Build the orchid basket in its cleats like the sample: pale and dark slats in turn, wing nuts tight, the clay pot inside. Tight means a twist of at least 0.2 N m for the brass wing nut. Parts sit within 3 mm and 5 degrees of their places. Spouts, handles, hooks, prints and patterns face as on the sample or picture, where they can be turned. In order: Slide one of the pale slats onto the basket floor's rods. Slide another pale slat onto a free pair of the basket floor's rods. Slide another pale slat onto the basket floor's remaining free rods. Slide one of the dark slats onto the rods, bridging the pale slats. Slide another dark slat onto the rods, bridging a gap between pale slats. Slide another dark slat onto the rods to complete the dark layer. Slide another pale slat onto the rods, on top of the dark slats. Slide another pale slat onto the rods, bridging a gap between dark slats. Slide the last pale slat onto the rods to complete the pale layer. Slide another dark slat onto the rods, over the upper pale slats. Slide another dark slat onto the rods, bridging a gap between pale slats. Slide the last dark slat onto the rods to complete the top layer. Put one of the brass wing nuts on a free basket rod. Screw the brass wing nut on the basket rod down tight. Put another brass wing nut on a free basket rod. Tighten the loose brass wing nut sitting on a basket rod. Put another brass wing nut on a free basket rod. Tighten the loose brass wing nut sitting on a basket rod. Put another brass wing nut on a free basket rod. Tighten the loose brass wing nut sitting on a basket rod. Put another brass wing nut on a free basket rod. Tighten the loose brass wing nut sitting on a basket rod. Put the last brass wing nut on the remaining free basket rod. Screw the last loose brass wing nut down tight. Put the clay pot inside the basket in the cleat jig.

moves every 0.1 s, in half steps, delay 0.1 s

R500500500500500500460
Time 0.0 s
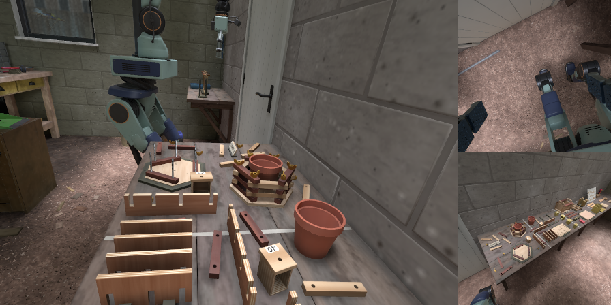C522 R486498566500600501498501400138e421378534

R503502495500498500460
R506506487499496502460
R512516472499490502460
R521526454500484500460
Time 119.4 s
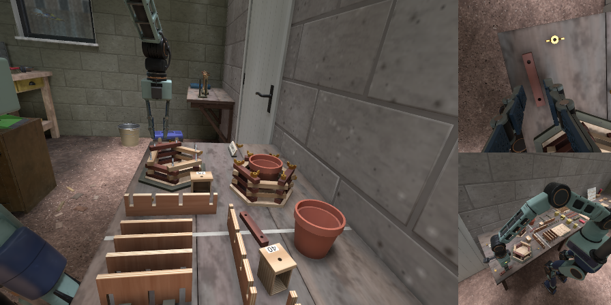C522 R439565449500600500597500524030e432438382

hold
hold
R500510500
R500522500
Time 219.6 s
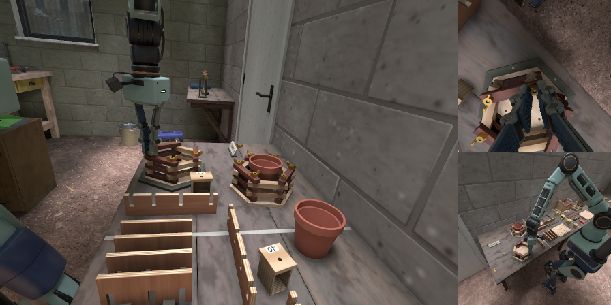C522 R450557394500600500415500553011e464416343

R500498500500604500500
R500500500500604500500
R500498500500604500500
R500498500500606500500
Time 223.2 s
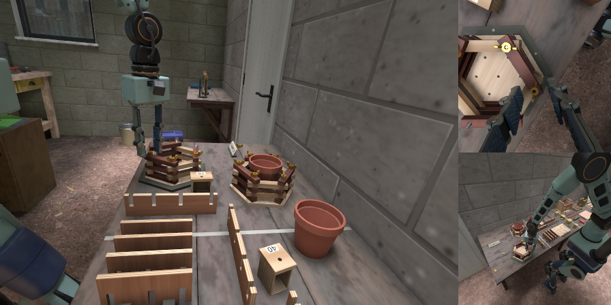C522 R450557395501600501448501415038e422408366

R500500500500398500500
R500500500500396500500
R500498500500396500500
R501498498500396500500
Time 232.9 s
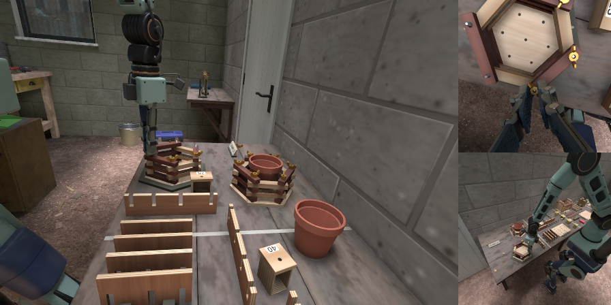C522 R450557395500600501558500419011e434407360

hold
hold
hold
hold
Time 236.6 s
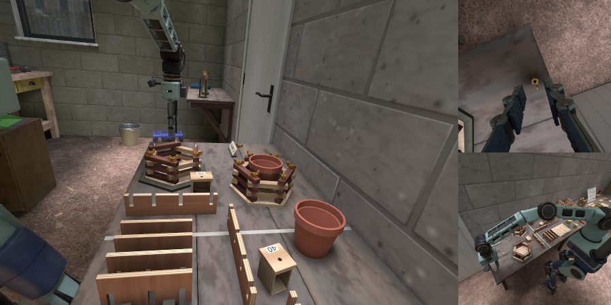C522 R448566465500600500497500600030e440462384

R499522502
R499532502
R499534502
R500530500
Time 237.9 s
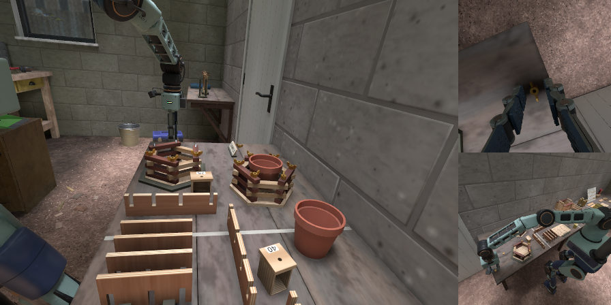C522 R448576466500600500497500600030e438470385

hold
hold
hold
hold
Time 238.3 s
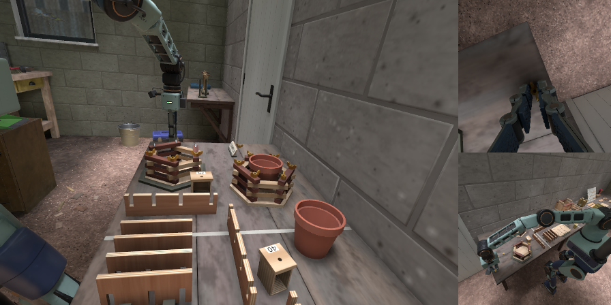C522 R448576466500600500497500600011e438470385

hold
R500488500
R500474500
R503452499
R501432498
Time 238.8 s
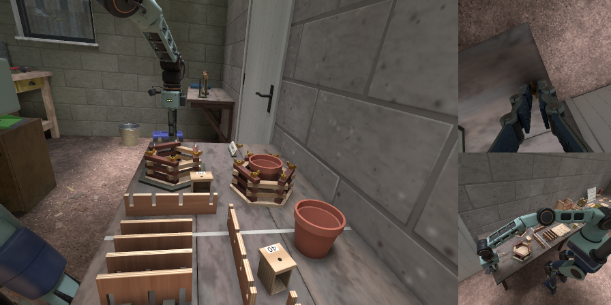C522 R448573466500600500497500600011e438468385

R500410496
R500400486499494502500
R499412457499468502500
R499434426497440501500
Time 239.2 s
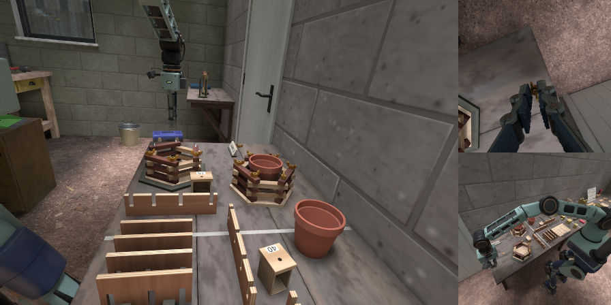C522 R448555464500600501495499600011e442453382

R498462407498424499500
R497478402499414502500
R497490399499410502500
R498498397497410501500
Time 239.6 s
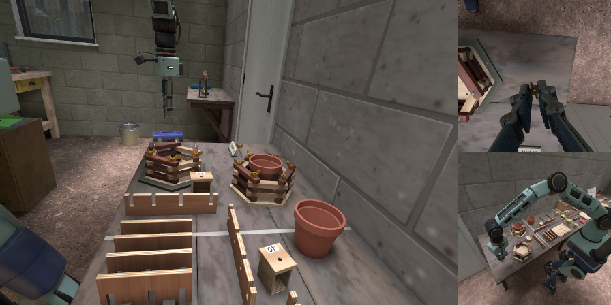C522 R448545443500600501438499579011e454428365

R497502399497410501500
R498504400497412501500
R497504409497420501500e540480440
R499506426497436501500
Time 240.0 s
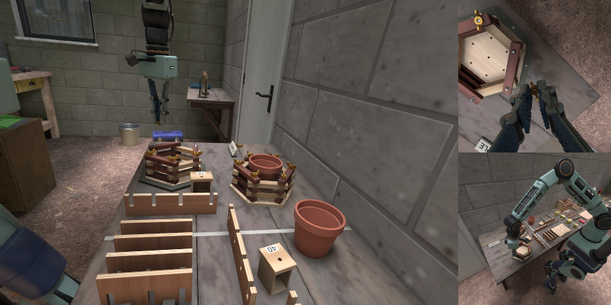C522 R447545424500600501405500531011e460422354

R499508452497456501500
R500506474499476502500
R500504488500488500500
R499502494500494500500
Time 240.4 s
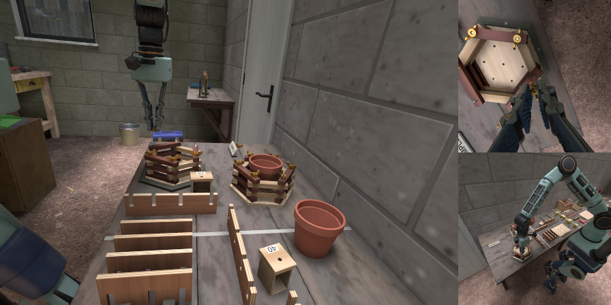C522 R447546413500600500400500497011e465420347

R499502497
hold
R501500498500498500500
hold
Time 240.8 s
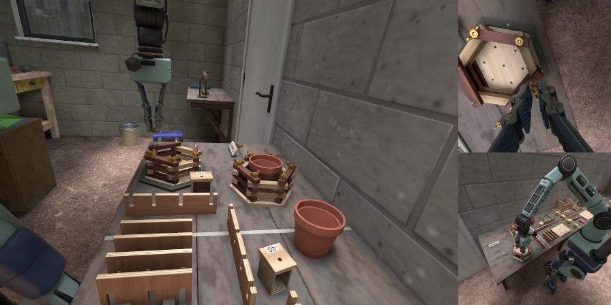C522 R447547412500600500400500494011e465420346

hold
hold
hold
R500510500
R499520502
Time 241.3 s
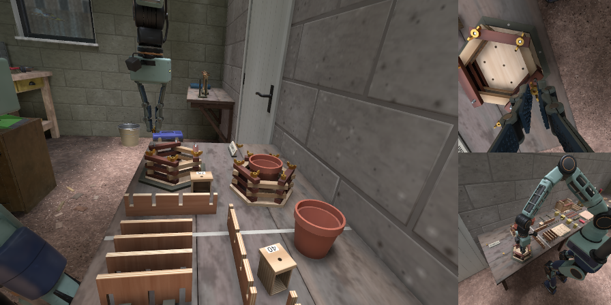C522 R447547412500600500400500493011e465420346

R499528502
R500530500
R500524500
R500518500
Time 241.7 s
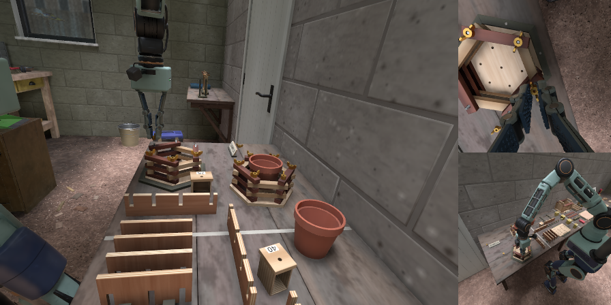C522 R447553412500600500400500493011e466423348

R500514500
R500510500
R500508500
R500506500
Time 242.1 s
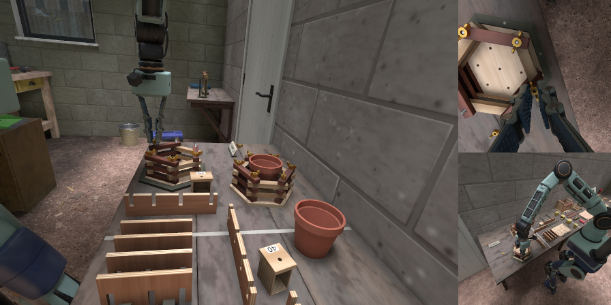C522 R447556412500600500400500493011e466425350

R500504500
hold
hold
R500504500
R500506500500504500500
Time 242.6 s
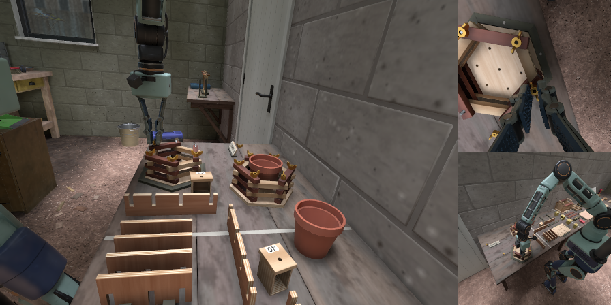C522 R447556412500600500400500493011e466426350

R500506500500524500500
R500504500500548500500
R500504500500574500500
R500504500500596500500
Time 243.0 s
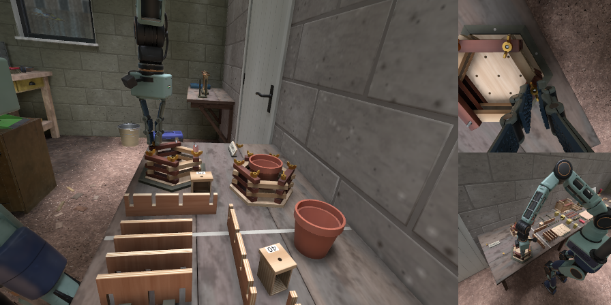C522 R447557412500600500401500517011e465425351

R500504500500606500500
R500504500500608500500
R500504500500608500500
R500504500500606500500
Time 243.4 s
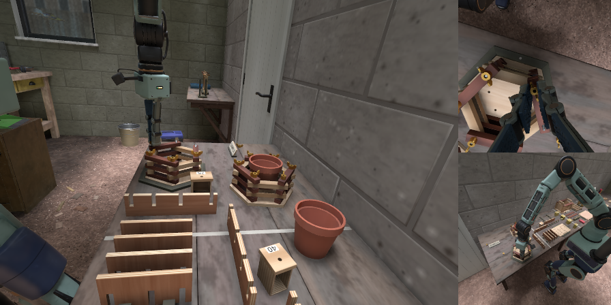C522 R447557412500600500441500581011e458420355

R500504500499608502500
R500504500499608502500
R498504499500606500500
R498504499498606499500
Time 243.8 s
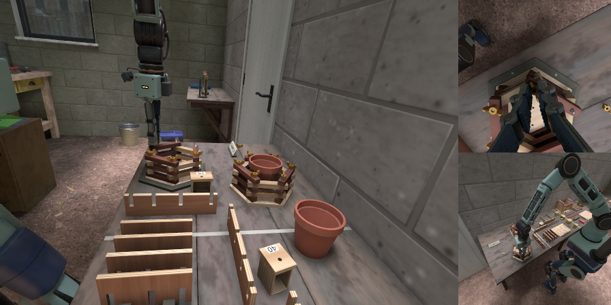C522 R447557412500600500516500599011e451417358

R498504499498606499500
R498504499500608500500
R498504499499606502500
R498504499499606502500
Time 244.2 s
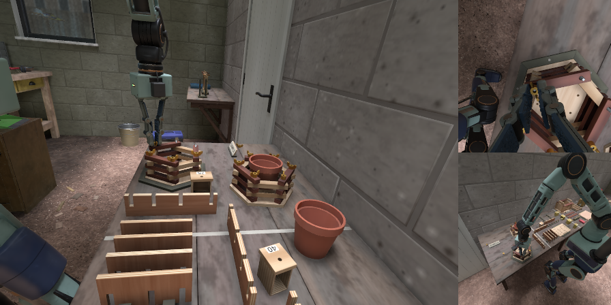C522 R447557412500600501581499558011e443414362

R498502499497608501500
R498502499497606501500
R498502499500608500500
R498502499500606500500
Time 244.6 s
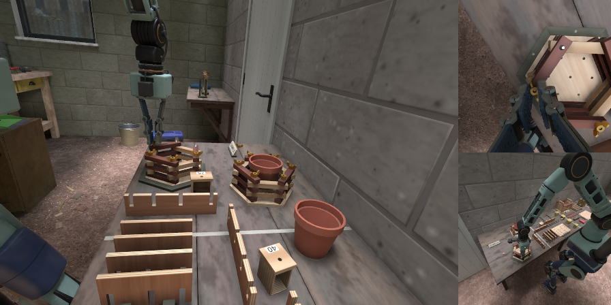C522 R447557412500600500599500483011e435413365

R498502499500604500500
R500502500500604500500
R500502500500604500500
R500502500500606500500
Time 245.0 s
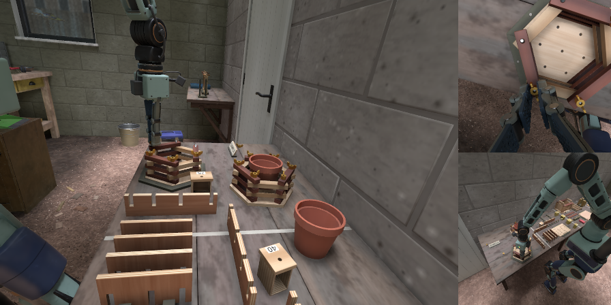C522 R447557412501600501549500413011e425413369

R500502500500606500500
R500502500500604500500e459508517
R500502500500606500500
R500502500500604500500
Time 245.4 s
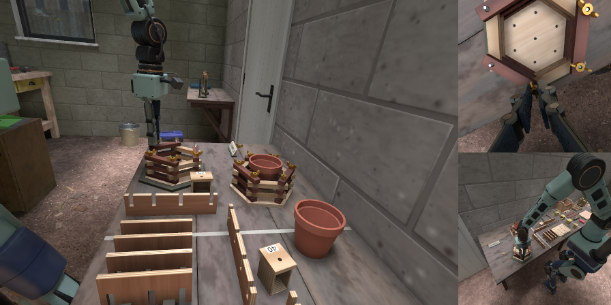C522 R447556413500600501482501402011e419413372

R500502500500604500500
R500502500500604500500
R500502500500606500500
R500502500500600500500
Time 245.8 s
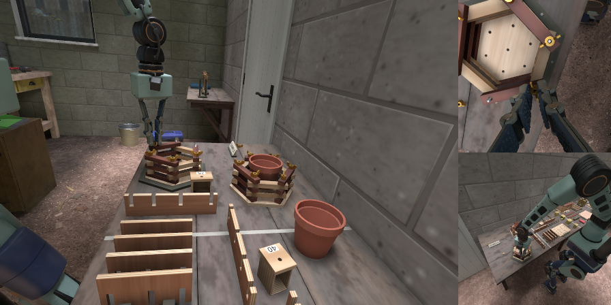C522 R447556413500600501418501443011e411415375

R500502500500574500500
R500502500500540500527
R500502500500498500500
R500500500498460499500
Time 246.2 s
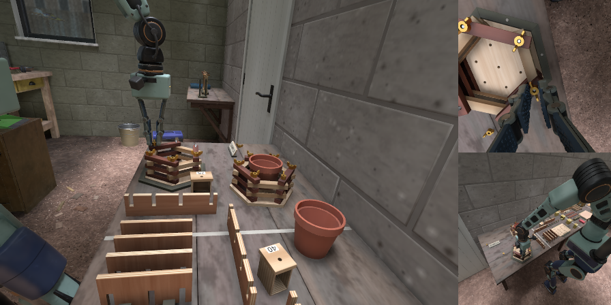C522 R447557413500600501401500485019e406418376

R500498500500426500500
R500500500500404500500
R501500498500398500500
R500500500500398500500
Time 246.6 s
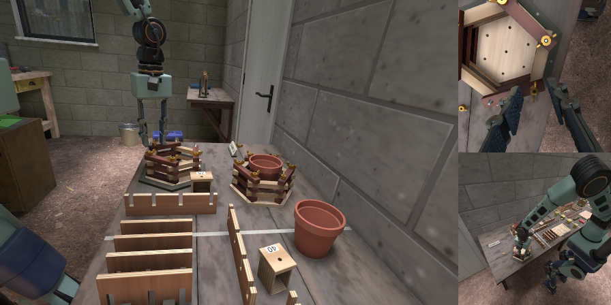C522 R447557413501600501425501433038e410416375

R500498500500396500500e531492488
R500498500500394500500
R498500499500396500500
R500500500500396500500
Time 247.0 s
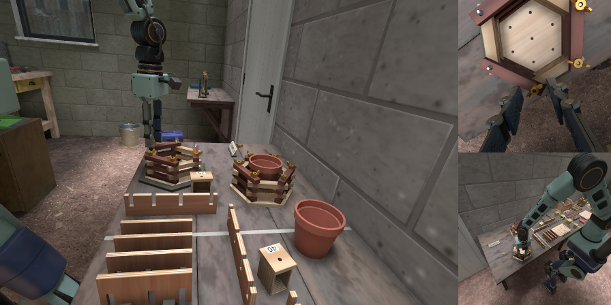C522 R447557412501600501504501400038e419413371

R502500501500396500500
R502500501500396500500
R500500500500398500500
R498500499499398502500
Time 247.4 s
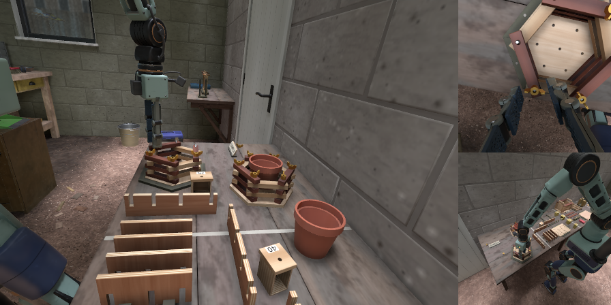C522 R447557412501600501566500425039e426413369

R498500499499398502500
R500500500500396500500
R500500500500398500500
R500500500500396500500
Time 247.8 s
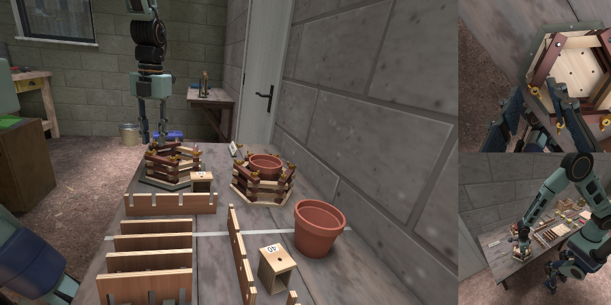C522 R447557412500600500600500492039e434413366

R502500501500396500500
R500500500500396500500
R500500500500396500500
R501500498500396500500
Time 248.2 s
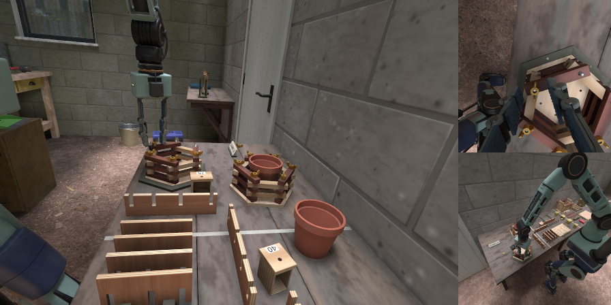C522 R447557412501600500576499565039e441414363

R500502500500398500500
R500500500500396500500
R500500500500396500500
R501500498500396500500
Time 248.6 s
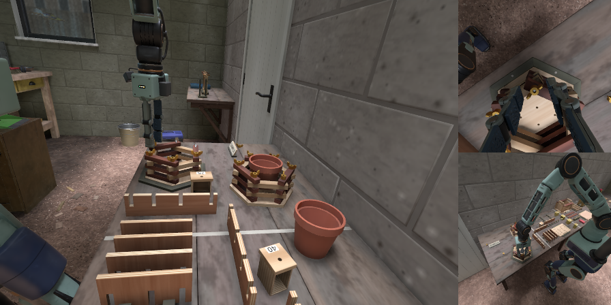C522 R447557412501600500509500600039e450416359

R500500500500396500500
R500500500500398500500e530518486
R500502500500396500500
R500500500500396500500
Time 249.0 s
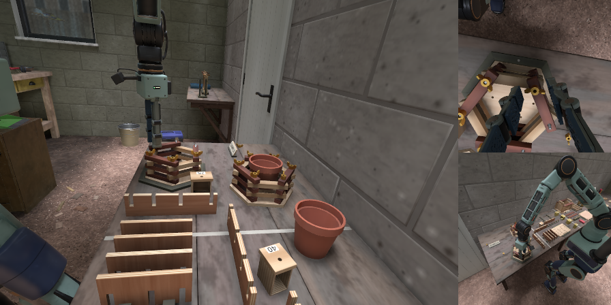C522 R447557412501600500436500577038e457420355

R500500500499396502500
R499500502500402500468
R500502500500426500500
R498500499500456500500
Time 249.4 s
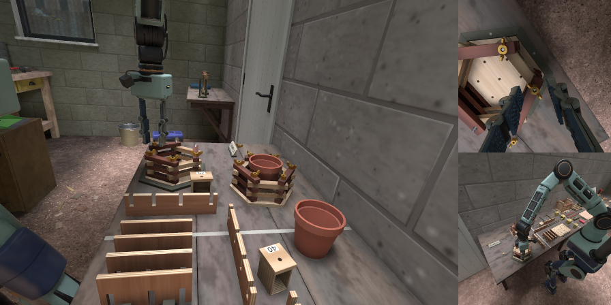C522 R447557412500600500401500514037e464424352

R500500500500480500500
R500500500500494500500
R500500500
hold
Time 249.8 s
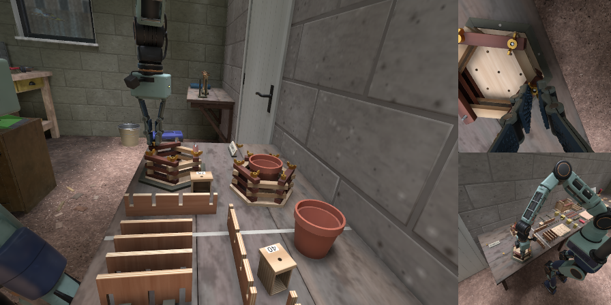C522 R447557412500600500400500500011e466426351

hold
hold
R500500500500524500500
R500500500500550500500
R500500500500574500500
